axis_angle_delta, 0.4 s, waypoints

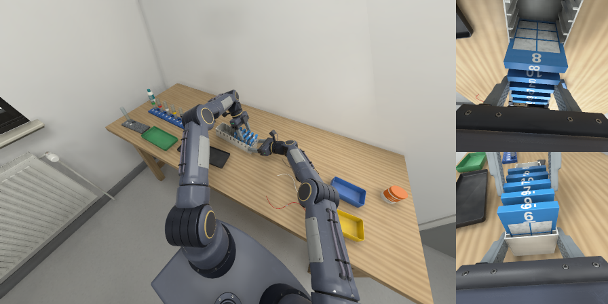R 608 307 43, -2 88 -47, 100 2 0, 74. L 606 369 96, 1 -50 -87, 100 2 0, 69. Camera 35 50 717, 50 39 -77, 62 -79 0

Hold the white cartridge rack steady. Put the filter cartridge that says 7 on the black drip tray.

right position: 0.0 0.0 0.0; gripper: 6.3
left position: 0.0 0.0 7.6; rotation: 0.68 -0.71 -0.21 0.1; gripper: 6.3
